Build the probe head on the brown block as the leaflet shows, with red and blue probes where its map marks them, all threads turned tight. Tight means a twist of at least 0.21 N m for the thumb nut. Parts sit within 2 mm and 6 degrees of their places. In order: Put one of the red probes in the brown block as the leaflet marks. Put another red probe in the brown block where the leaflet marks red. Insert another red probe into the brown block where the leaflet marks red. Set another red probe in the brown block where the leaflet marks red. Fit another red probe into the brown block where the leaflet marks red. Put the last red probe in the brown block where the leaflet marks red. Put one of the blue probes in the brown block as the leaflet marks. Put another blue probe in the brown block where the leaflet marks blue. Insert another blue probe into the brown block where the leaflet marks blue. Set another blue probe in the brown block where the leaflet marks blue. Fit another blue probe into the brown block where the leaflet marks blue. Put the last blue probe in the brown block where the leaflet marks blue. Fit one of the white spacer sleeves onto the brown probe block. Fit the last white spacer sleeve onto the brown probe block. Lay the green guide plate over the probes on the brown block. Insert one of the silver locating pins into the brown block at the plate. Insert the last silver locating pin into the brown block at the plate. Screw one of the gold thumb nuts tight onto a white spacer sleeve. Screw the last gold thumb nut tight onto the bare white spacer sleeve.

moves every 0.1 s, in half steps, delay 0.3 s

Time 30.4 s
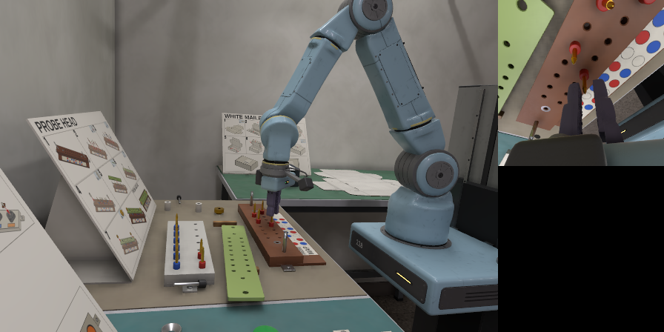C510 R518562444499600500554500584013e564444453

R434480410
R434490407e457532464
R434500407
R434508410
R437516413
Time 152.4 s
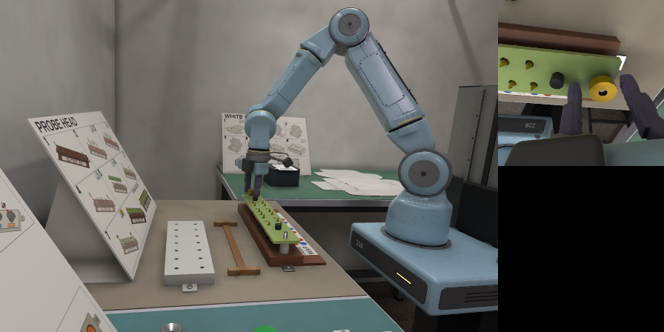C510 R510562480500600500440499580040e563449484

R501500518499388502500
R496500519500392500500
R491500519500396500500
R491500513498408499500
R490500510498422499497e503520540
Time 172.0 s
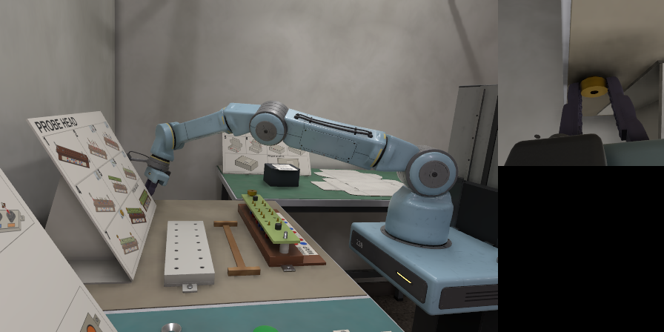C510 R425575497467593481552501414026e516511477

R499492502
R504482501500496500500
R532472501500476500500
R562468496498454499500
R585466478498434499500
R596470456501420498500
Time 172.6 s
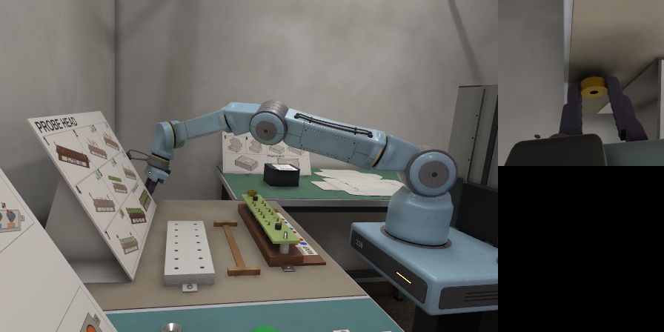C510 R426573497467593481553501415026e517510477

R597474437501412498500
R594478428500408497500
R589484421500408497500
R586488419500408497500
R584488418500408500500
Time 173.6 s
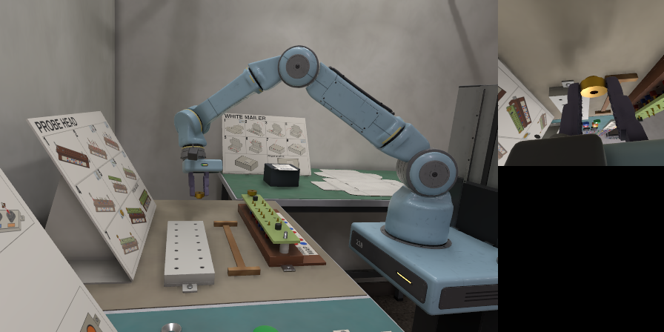C510 R470562467515593467590501544026e532474470

R576488422501408498500
R576488422501410498500
R575490424500412500500
R575490421500410500500
R574490422501408498500
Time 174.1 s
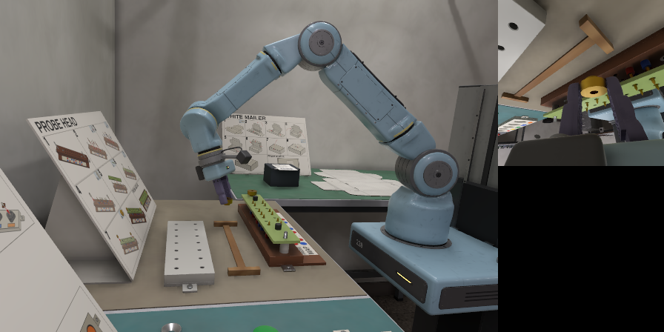C510 R492559445535593491523500597026e539463457

R571492423501410498500e540474455
R572494421500410500500e540478455
R569498422500412500500e540480455
R559502432500424500500
R546506447500442500500
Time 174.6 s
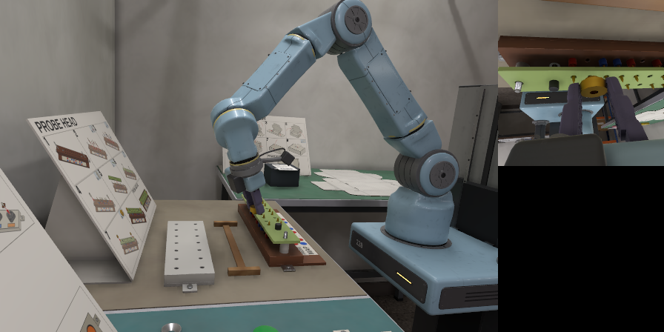C510 R512557424530593522442499582026e550455443

R527506470500466500500
R510504490
R500502500
hold
hold
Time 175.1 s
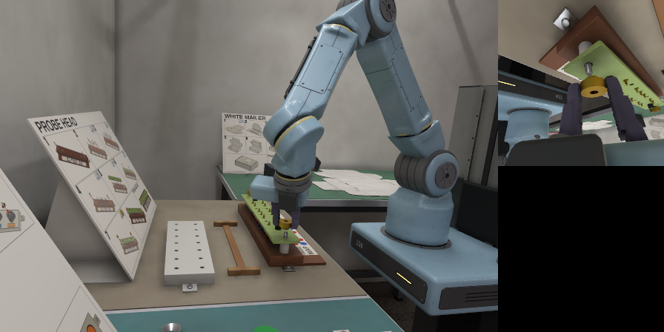C510 R527558408511593536405499533026e558451433

R499504502
R499506502
R500510500
R500512500
R500512500
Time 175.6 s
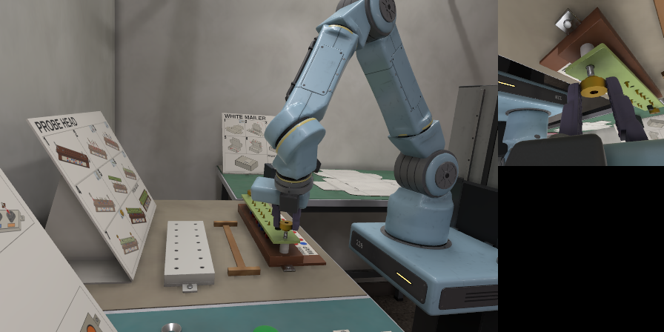C510 R527558408511593535405499532026e557452433

R500510500
R500506500
hold
hold
R498502499500520500500
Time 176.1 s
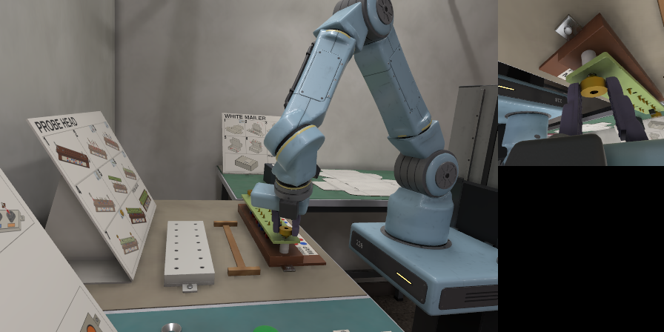C510 R527561408511593535405499533026e556453432

R498502496500542500500
R496502495500548500500
R495502496500540500511
R497502498500524500500
hold
R497502500500502500500
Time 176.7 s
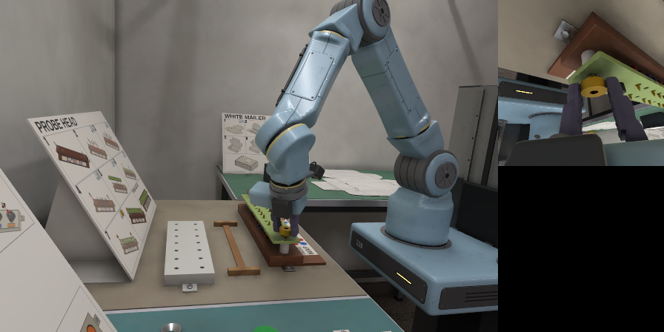C510 R526561407520593532416499554026e554454432

hold
hold
R506500499494486505500
R511498498486470509503
R512496504482448511500
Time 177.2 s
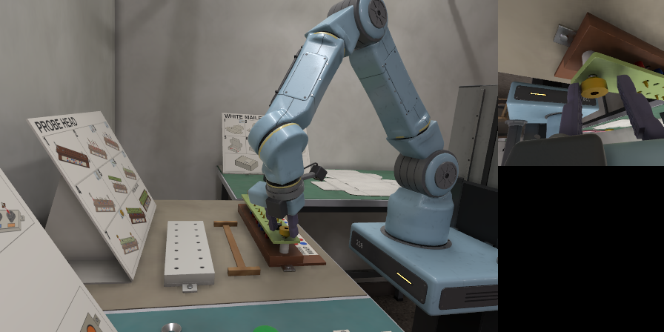C510 R526561407523593529422500563037e553455433

R505500511481428509500
R502502514479418505500
R501500516479414502500
R499500514480414500500
R496500512481414496500
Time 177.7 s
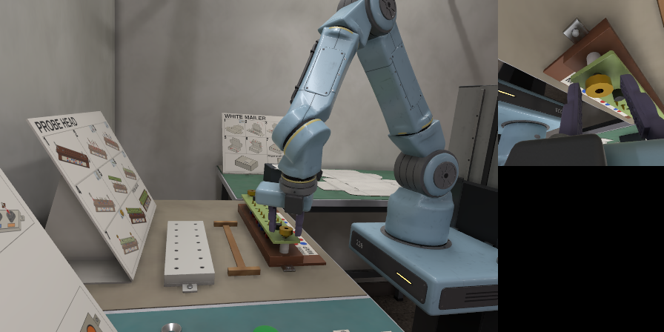C510 R528561408505597522402500522040e559450437

R495502514481414491500
R492504514483414490500
R489504512489412492500
R487500511498412496500e473518547
R488500506501412498500
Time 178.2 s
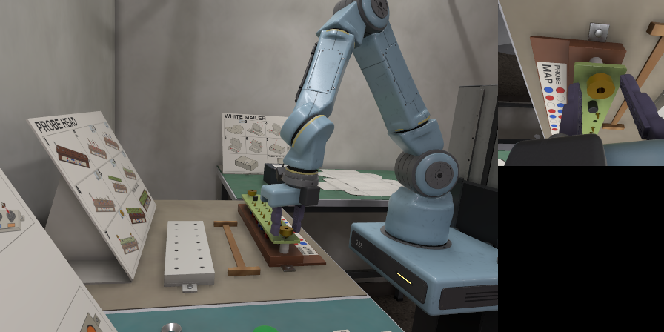C510 R527561412497600503418500443040e560447450

R484500505500412500500
R483500503500414500500
R486500499501416498500
R487500498501424498500
R490500497500434500497
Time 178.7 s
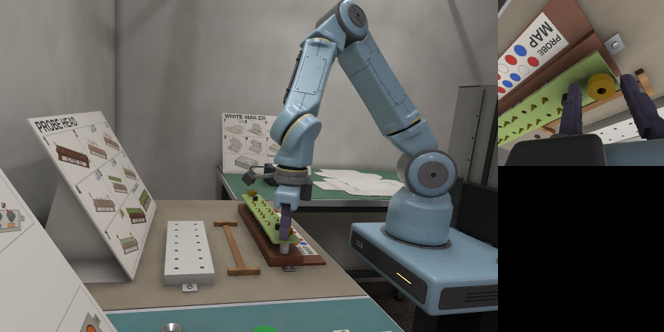C510 R524562414499600500486500401040e553451462

R497500493500460500500
R502502487500486500461
hold
R501500498
hold
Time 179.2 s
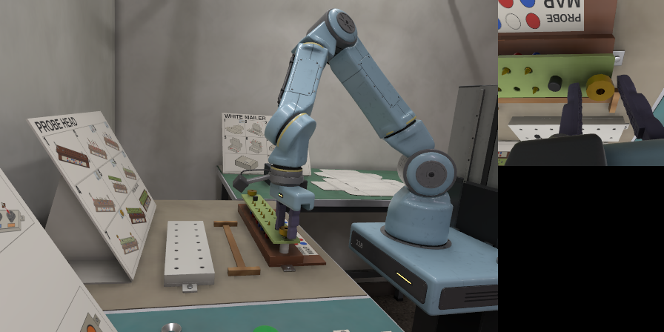C510 R522562413499600500540501409035e549455467

hold
hold
R505500504500546500500
R509500504500590500500
R512500504500606500500
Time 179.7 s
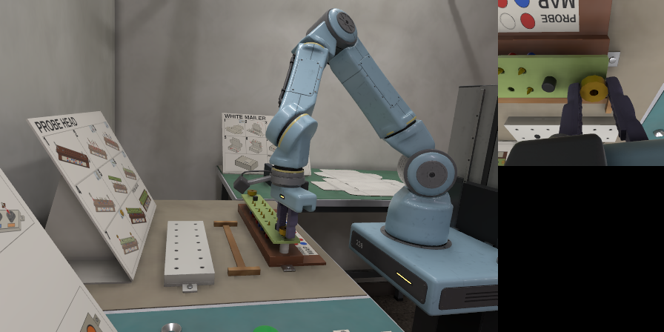C510 R522562412499600500541501409026e548455466

R512500501500606500500
R511500498500606500500
R512500497502610501500
R510500493502610501500
R509500491502614501500
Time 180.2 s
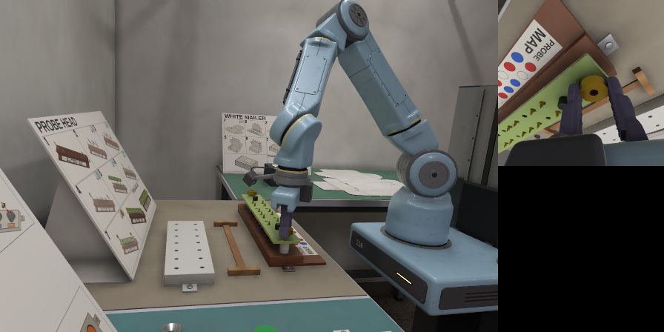C510 R524562412500600500461500408026e553451460

R505500489502616501500
R504500488502616501500
R499500487502614501500
R497500488502614501500
R494500488502614501500
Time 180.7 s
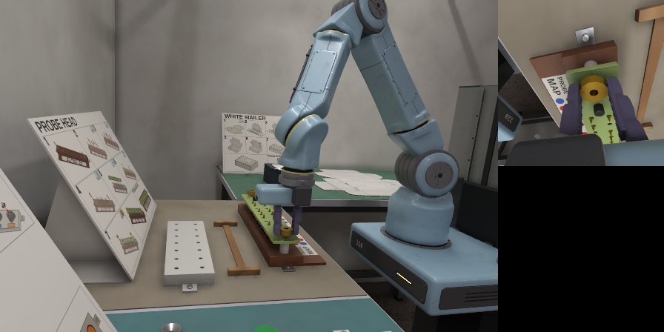C510 R527562409500600500401500490026e559447450

R490500490502614501500
R487500491500614503500
R485500494500614503500
R485500497502614501500
R483500500502614501500
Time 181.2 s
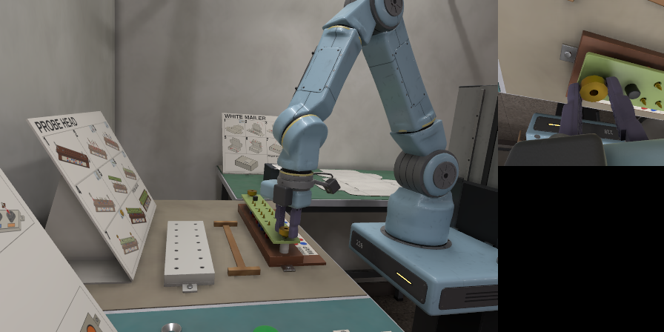C510 R525562406500600500445500584026e563446439

R483502503502616501500e507504473
R484502505502616501500e507504473
R486502509503614502500e510504470
R487502511503616502500
R491500513502614501500
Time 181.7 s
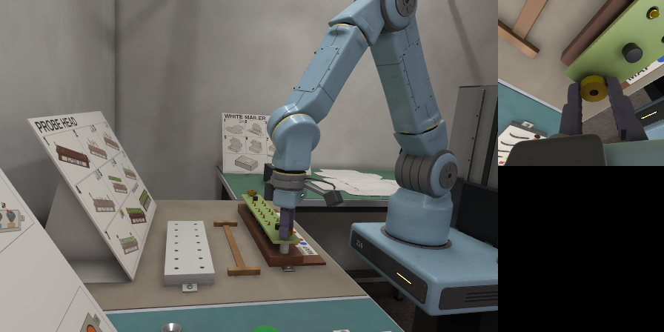C510 R522562406500600499548501588026e566447431

R494500515502612501500
R495500516502614501500
R500500517502616501500
R504500515502614501500
R507500515502614501500
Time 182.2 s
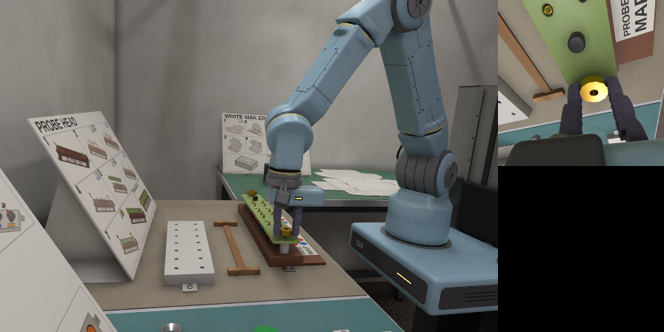C510 R520562408500600500600500499026e569448424

R508500513502616501500
R510500510502616501500
R510500507502598501500
R508500506502570501500
R505500504502538501511
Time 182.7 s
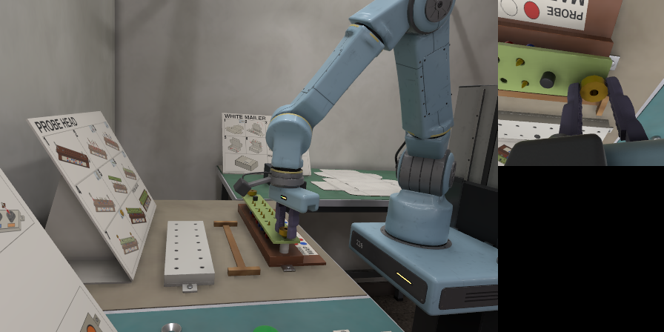C510 R522562412500600500545500411026e574449414

R502500504503516500500
hold
hold
hold
hold
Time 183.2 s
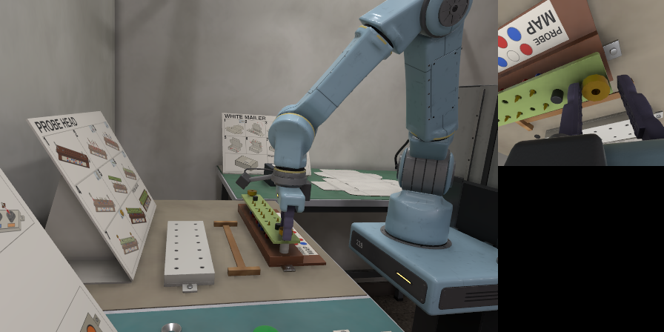C510 R523562413500600500501500400037e578451408

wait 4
R498500506500484500500
R495500511498464499503
R488498506498432499500
R484498495499404502500
R484500488499390502500
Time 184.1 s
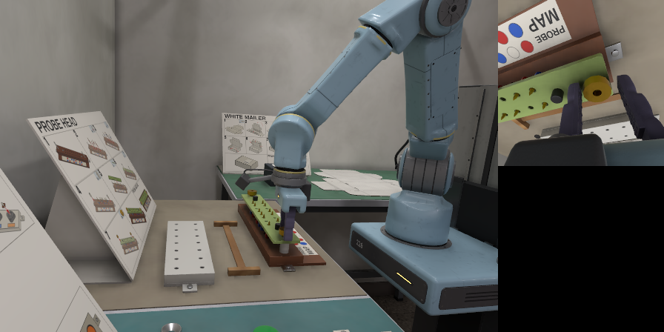C510 R523562413500600501510501400037e578451408

R485500487500390500500
R489500485500390500500
R494500481500390500500
R497500480500388500500
R501500481500388500500
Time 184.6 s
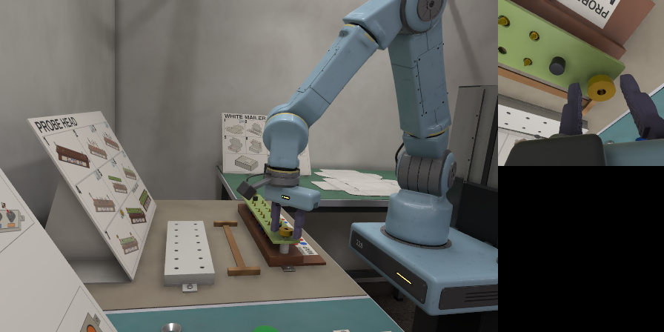C510 R519562411499600500585501448040e572449417

R506500482498390499500
R509500481498388499500
R511500485500388500500
R514500488500390500500
R516500492500390500500
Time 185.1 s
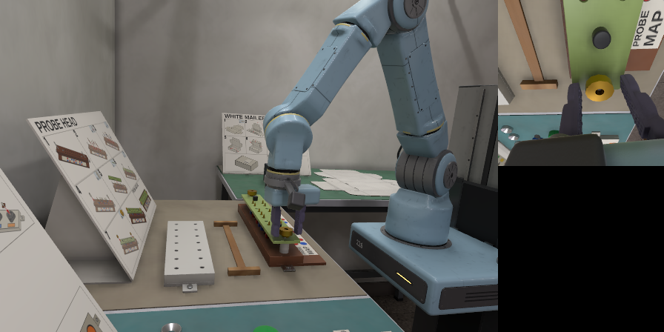C510 R519562406499600499587501549040e568448425

R518500496500390500500
R520500500500390500500
R520498502500388500500
R518498506500390500500
R517500510500388500500
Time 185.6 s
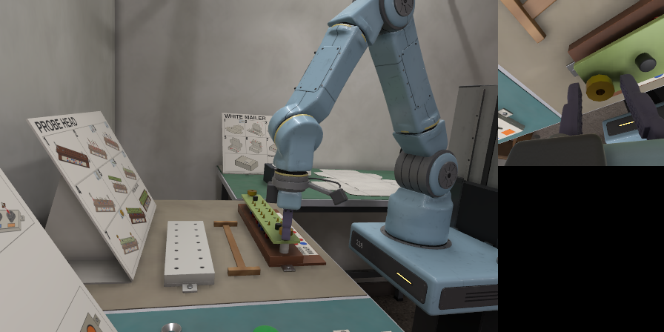C510 R524562404500600499501501600040e565447432

R514500515500388500500
R511500518500388500500
R507500517498390499500
R501502518498388499500e479506546
R499502519500388500500e479508546
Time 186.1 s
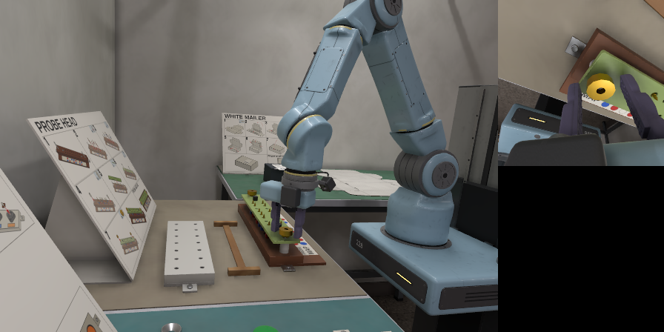C510 R528562406500600500414500551040e563446441

R496500519500386500500e481508543
R491500516500390500500
R487500515498390499500
R485500511498390499500
R484500508500394500500
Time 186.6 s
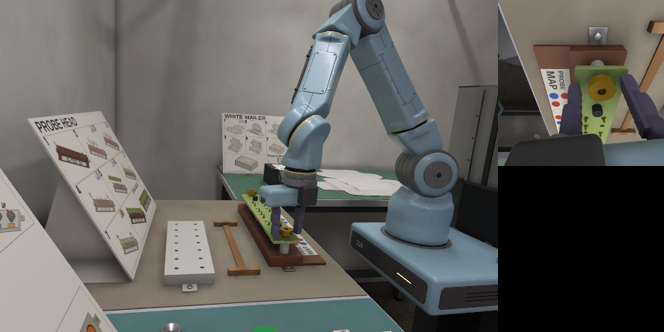C510 R528562411500600500413500450040e558447452

R485500504500406500500
R486500502500424500497
R491500496500452500500
R497500488500482500462
R501500488
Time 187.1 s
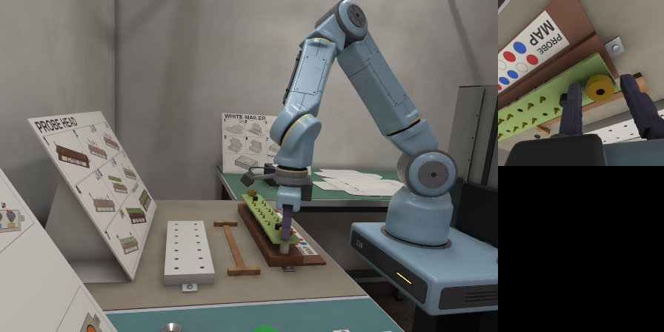C510 R524562414500600501491501400040e553452462

hold
hold
hold
hold
R506500499500544500500
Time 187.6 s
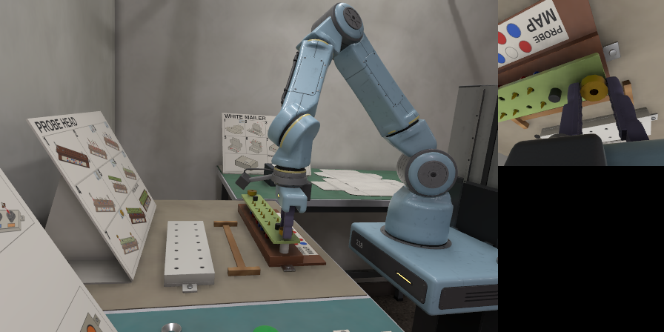C510 R523562412500600501505501400026e551453463

R511502498500590500500
R512502497500608500500
R512502494500610500500
R510502493500612500500
R510502490500612500500
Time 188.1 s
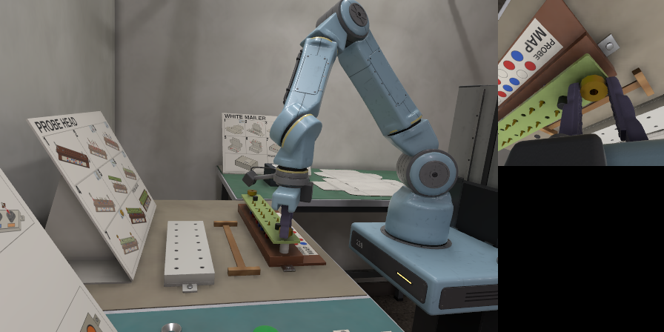C510 R524562412500600501463500407026e553451460

R508502489500614500500
R504502488500616500500
R501502488501616498500
R499500487501618498500
R495500489500618500500
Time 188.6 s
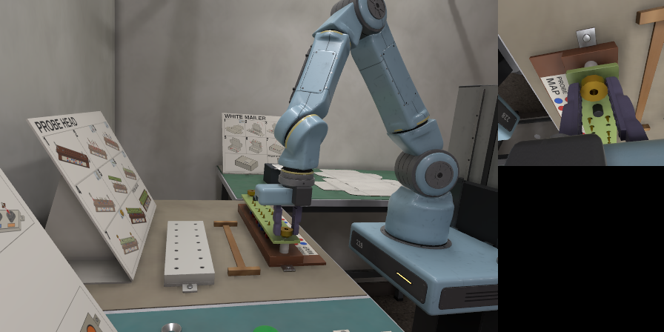C510 R527562409500600499401500486026e559447450

R493500490501616498500
R489500492501618498500
R487502493500616500500
R487502498500616500500
R486502499501616498500
